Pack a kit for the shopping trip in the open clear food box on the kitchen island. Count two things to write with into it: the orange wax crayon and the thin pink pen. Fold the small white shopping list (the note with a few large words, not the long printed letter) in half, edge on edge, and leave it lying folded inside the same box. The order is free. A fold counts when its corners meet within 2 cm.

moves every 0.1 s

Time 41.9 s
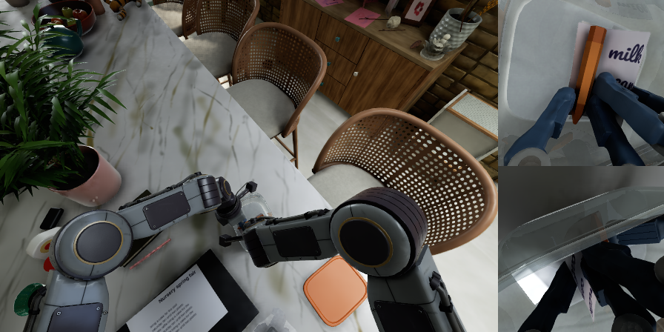C560 R500666288493593535460465585002e534564263 L493665290537591480540465415012e441579262

hold
hold
R499498500502500501516
R499495499
R500489497
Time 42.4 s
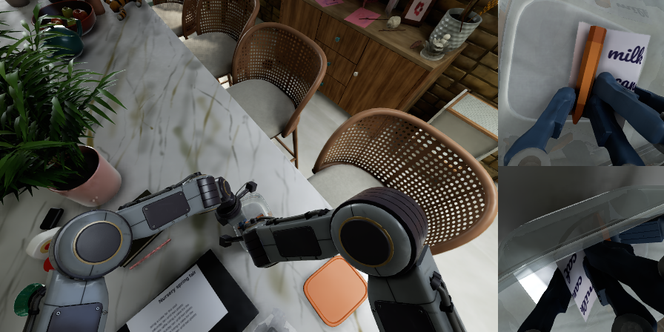C560 R501666287493594535460466585009e535564263 L493665290537591480540465415012e441579262

R500482495 L501503499
R499476494
R498471493501500501485
R500500500500500500500 L500500500500500500500
R499504501 L500502501
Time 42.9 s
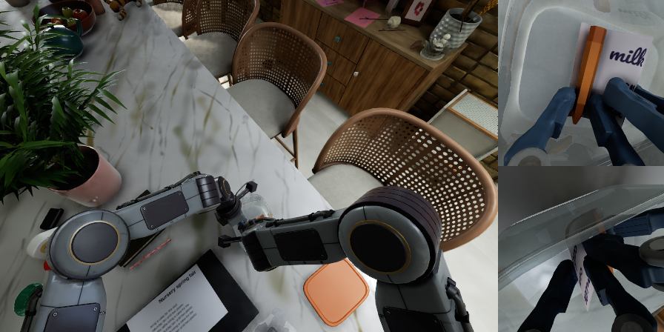C560 R501663286496594534460468586004e535560262 L494664290537590480539465415012e441578261

R503510501501499500508
hold
R500500500
R500500500500500501500
hold
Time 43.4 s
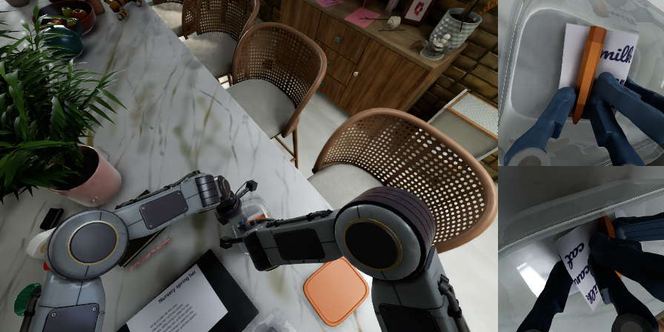C560 R502664286495594534460466585015e535562263 L494663290538590480539464415012e440578261

hold
L499500499
R500500500500501500500 L497500499500499501500
R501500500 L496501498
R501500500499502501500 L496501498501498502500
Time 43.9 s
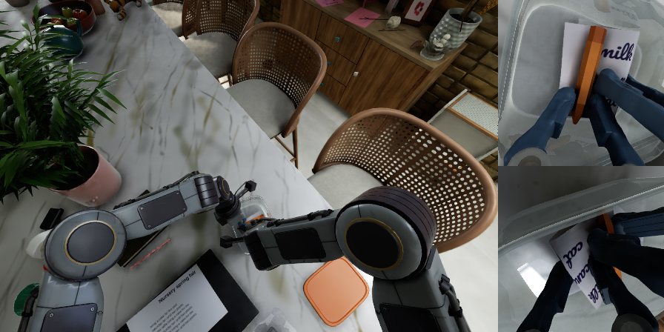C560 R502664286495594534461466586015e535562263 L493663290538590480540465415012e440578261

R502500500 L497503498501499502500
L499505499502499502500
L499507499502500502500
L500507499502500501500
L500505499502500501500
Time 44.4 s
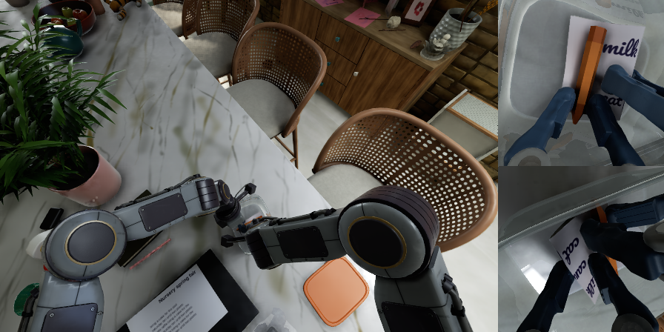C560 R502664286494594534462467586015e536562263 L493665289535592483542468415012e440578261

hold
L500501500
hold
hold
R501494498
R502488496
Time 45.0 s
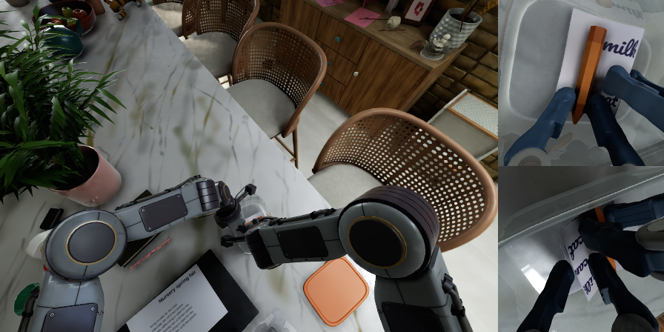C560 R502664286494594534462467586015e536561263 L493666289535592484542469415012e440578261

R502483494499501500500
R503482494499501500485
R502485495498500500500
R501490498497500501500
R501495499496499501500
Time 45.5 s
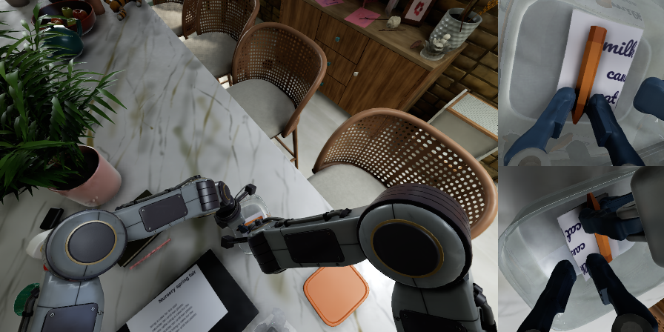C560 R503657284494595532462468587008e539556261 L493666289535592484542469415012e440578261

R500498500495500501500
R500499500495500501500
R500499500495500501500
R500499500495500502500
R501499500495500501500
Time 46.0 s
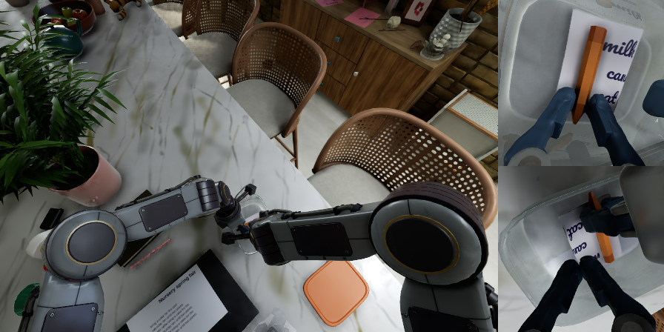C560 R503656283492596525463474589000e542556262 L493666289535592484542469415012e440578261

R501501501496500501500
R500504501496499500500
R500508501496499500500
R499510501
R499511501497500499500
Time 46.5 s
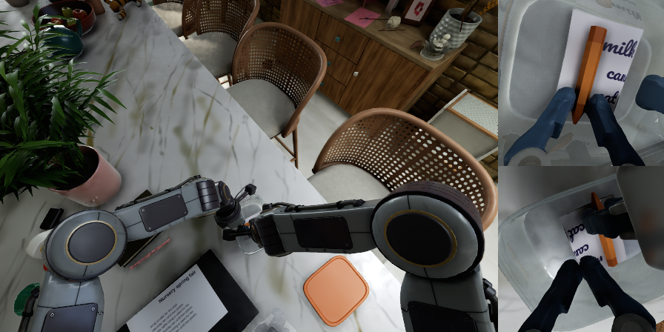C560 R503658284491598519462479590000e543558263 L493666289535592484542469415012e440578261

R499511500497500499500
R500512500
R500513500
R500514501
R500514500
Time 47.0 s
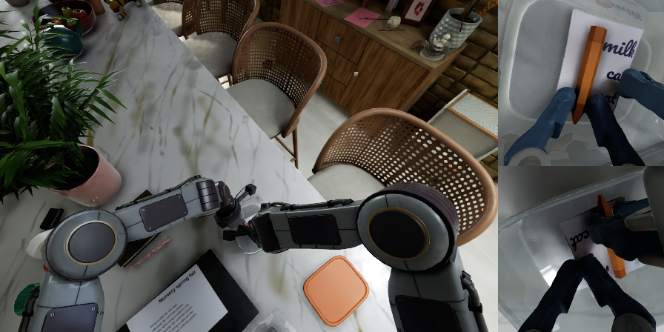C560 R503664284492598517462482591000e542562265 L493666289535592484542469415012e440578261

R500510500
hold
hold
hold
R500501500 L500498500499500500500
L500496499498500499500
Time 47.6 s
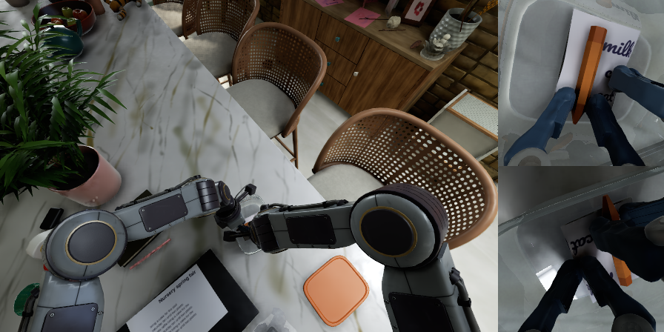C560 R503666284492598517462482591000e541564265 L493666289535592483542469415012e440578261

L500496498497500499500
R500501500 L501497498497500498500
L501499498497500498500
L501500498497500498500
L501500498497500499500
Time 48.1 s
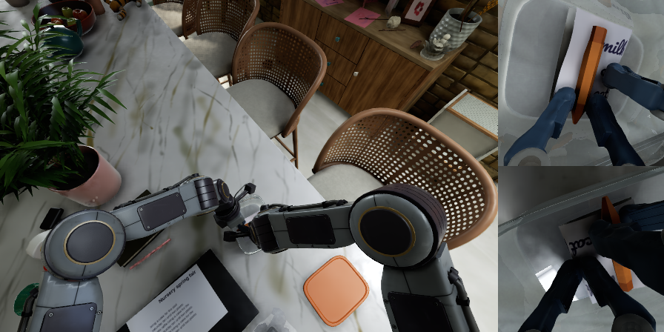C560 R503667284492598517462482591000e541564265 L493664288537591480541464416012e439578261

L501500498497500499500
L501500498497500499500
L501500498497500498500
L501500498497500498500
L501501498497500498500
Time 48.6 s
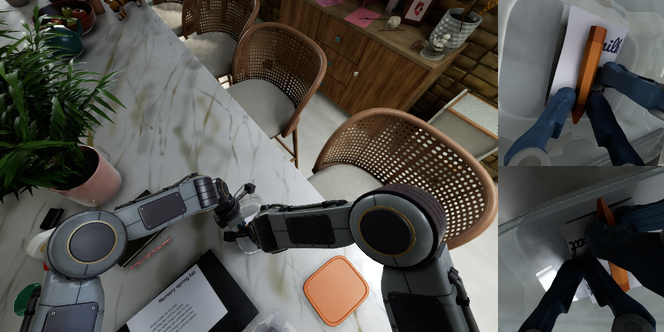C560 R503667284492598517462482591000e541564265 L493664288539589476540460418012e439580261

L501502498498499498500
L500503499499499498500
L500503499
hold
hold
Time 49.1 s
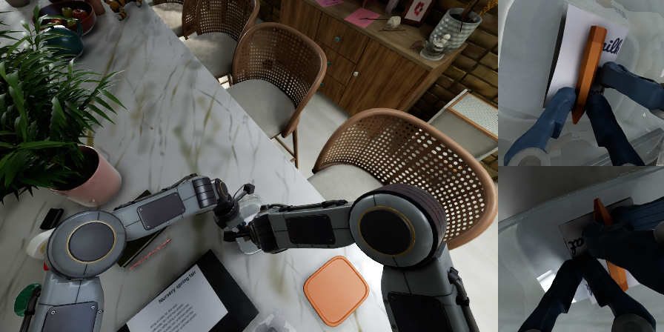C560 R503667284492598517462482591000e541564265 L493665287540588476540459418012e438580261

hold
hold
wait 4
R501493499
R502486498
R503479497
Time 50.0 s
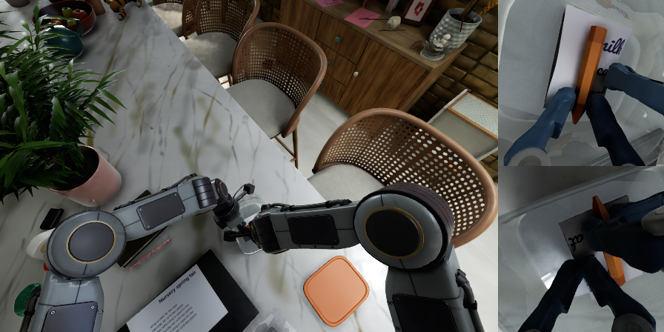C560 R503664284492598517462482591000e542563265 L493665287541588475540459418012e438580261

R503477496
R503474496
R504470495499500499500
R506461495499501500500
R510453494498502501540
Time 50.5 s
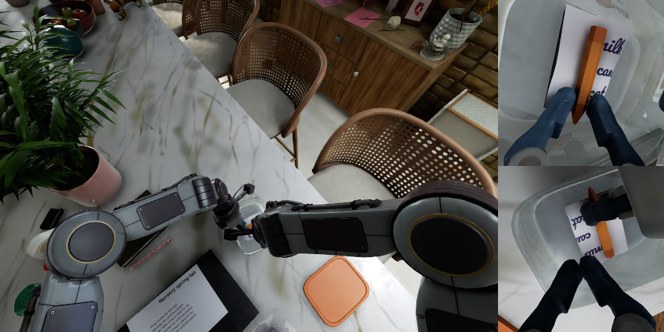C560 R505651282492598516462482591000e546553261 L493665287541588475540459418012e438580261

R518455498496504506500 L501503498500500499500
R527463502494507511500 L501503498501500500500
R532475506492509516500 L501503498502500500500
R534483507490510518500 L501503498503500501500
R534488509490511519500 L500502498503500501500
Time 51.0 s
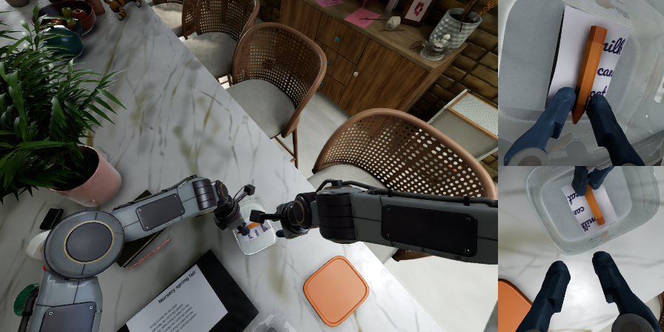C560 R517637283475596509476485596027e568546255 L493665287540589478541462417012e438580261

R534489510490511519500 L500502499503500501500
R534489510491511518500 L500501499503500501500
R534489510491511518500 L501501500504500502500
R532490509491510517500 L501501499504500502500
R530490509492509516500 L501500500504500502500
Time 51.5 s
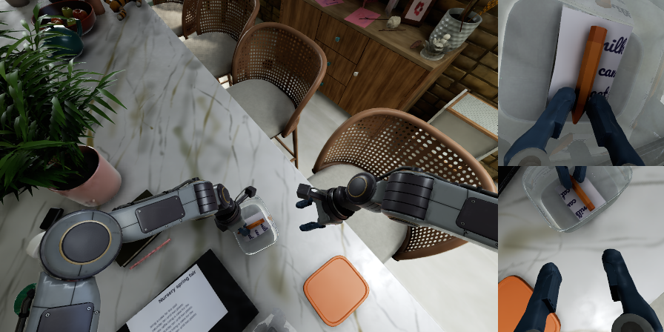C560 R531632288451587502494495600040e592554247 L494666287538591483542467415012e438578261

R524492507494507512500 L500500500503500502500
R517494506495505509500 L499500500503500502500
R509497503 L500501500504500502500
L500501500504500502500
L500501500504500502500
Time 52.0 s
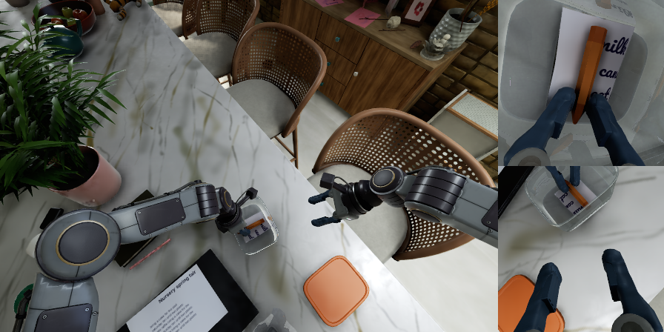C560 R537630290442581500500500600040e600558243 L494666287535593488542473414012e438577261

L500500500504500502500
L500500500504500502500
L500500500504500502500
L500500500503500502500
L500500500503500502500
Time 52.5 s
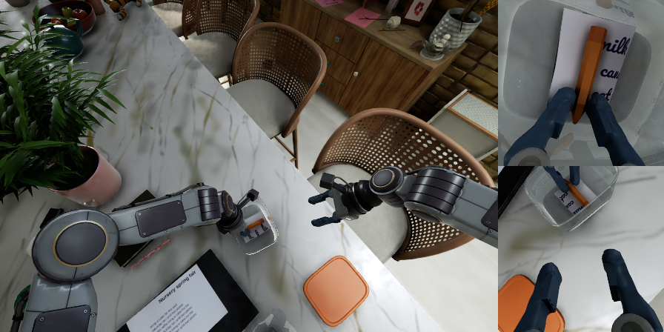C560 R537630289442582500500500600040e600558243 L493666287532594493543479412012e439575261

L500501500503500502500
L501501500504500502500
L501501500504500502500
L500500500504500502500
L500500499504500502500
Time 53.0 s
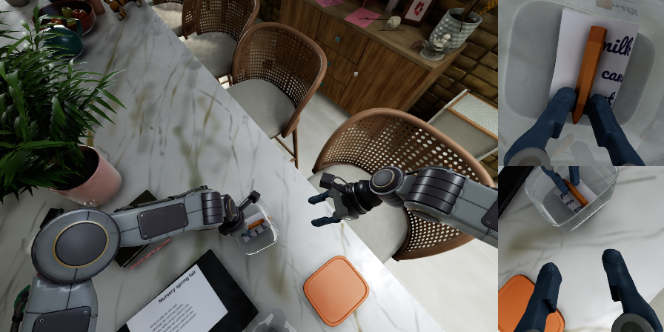C560 R537630289442582500500500600040e600558243 L494666287530595498544484411012e440574261

L500500500504500502500
L500500500504500502500
L500500500503500502500
L500500500503500502500
L500500500503500501500
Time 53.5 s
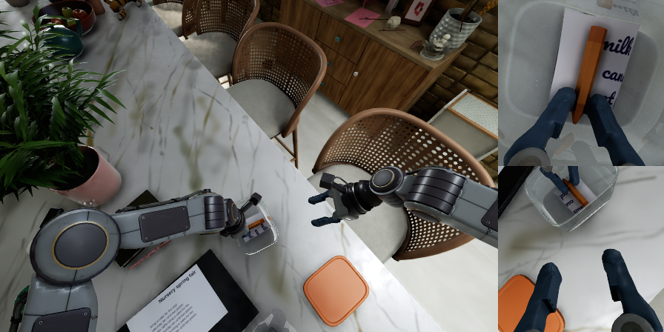C560 R537630289442582500500500600040e600558243 L494666287527596504544491411012e440573260

hold
hold
hold
L500500500500500500510
L500500500500500500509
hold
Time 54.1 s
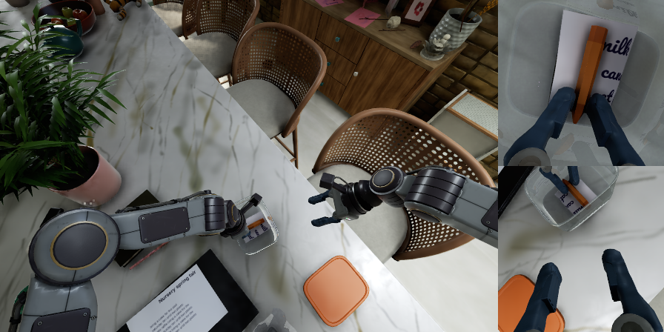C560 R537630289442582500500500600040e600558243 L494666287527596505544492410015e440573260

hold
hold
L500496500
L500492500
L500489500
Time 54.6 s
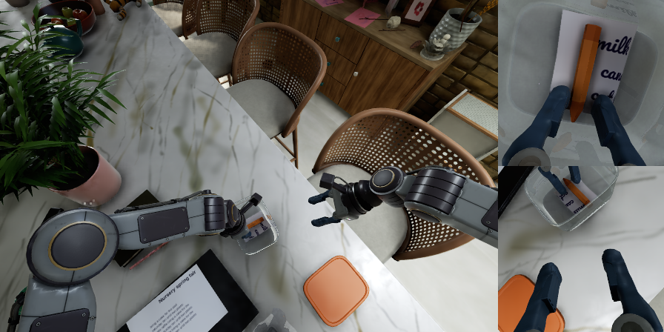C560 R537630289442582500500500600040e600558243 L494665287527596505544492410021e440572260

L500488500
L500486500
L500483500
L500475500
L500467500500500500509
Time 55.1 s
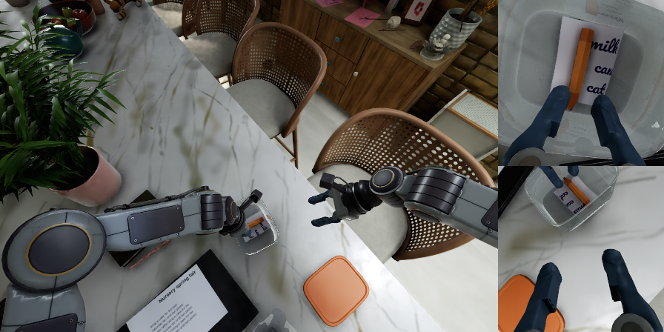C560 R537630289442582500500500600040e600558243 L493658287527596505544492410021e439567259

L496456501501500499500
L488451502502501498500
L473456504505501494500
L458468506507502490500
L447480507509503487500
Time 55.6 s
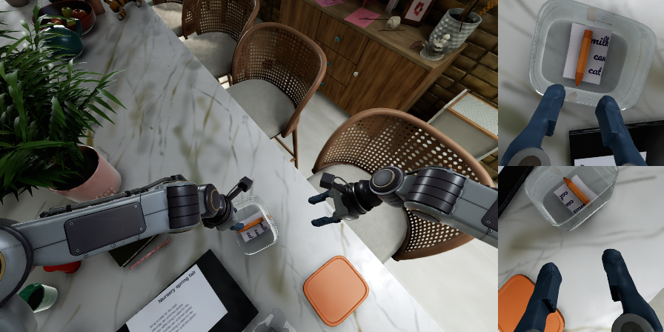C560 R537630290442582500500500600040e600558243 L488641288531595509543494410030e427556252

L443488508510503486500
L446492507509503486500
L452494507508502487500
L463495505506502490500
L473497504505501493500
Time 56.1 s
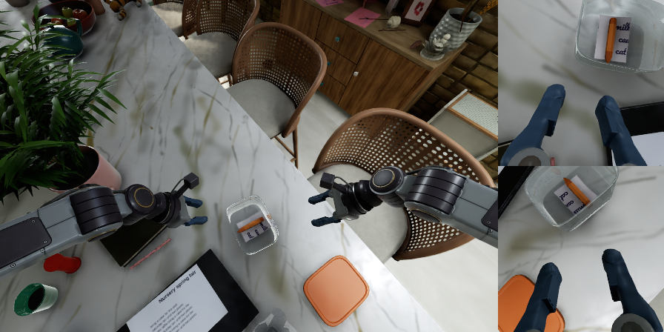C560 R537630289442581500500500600040e600558243 L464636291551584520538499408030e402560239

L485499502
hold
hold
hold
B500499501
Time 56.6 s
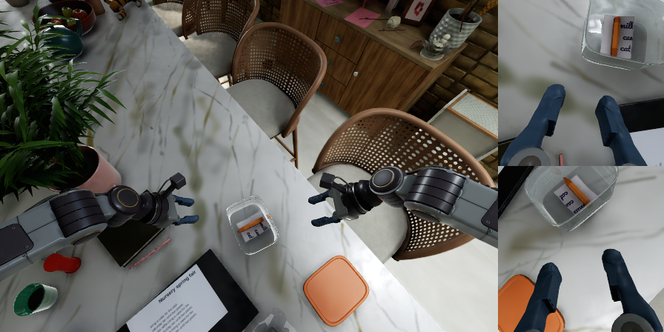C560 R537630289442582500500500600040e600558243 L461635292553582522538500407030e399562237

B500493507
B500480519
B500465532
B500452544
R502500500 B500444552
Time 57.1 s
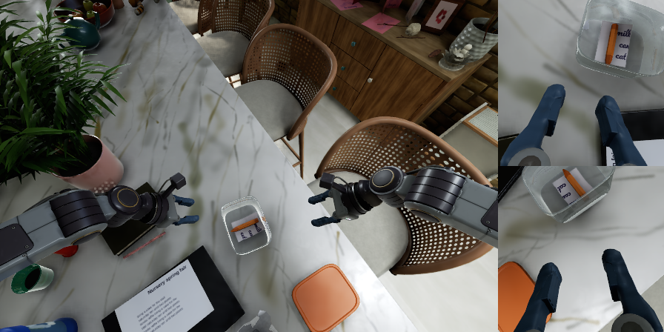C560 R544631296442582499498500600040e607558249 L468635297553582523540500408030e406562242

B501439557
B501437558
B501440556
B501447550
B501457541
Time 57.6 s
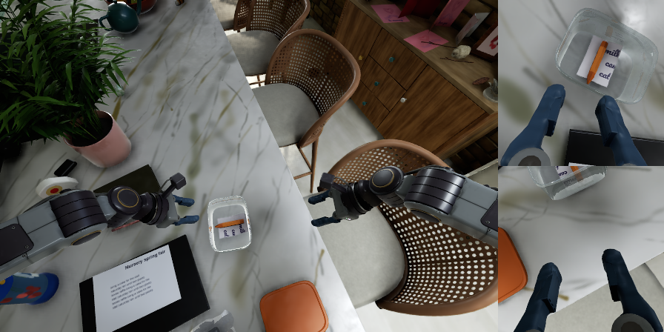C561 R542633292442582499498500600040e604560246 L466637293553582523540500408030e403564238

B500470529
B500484515
hold
hold
hold
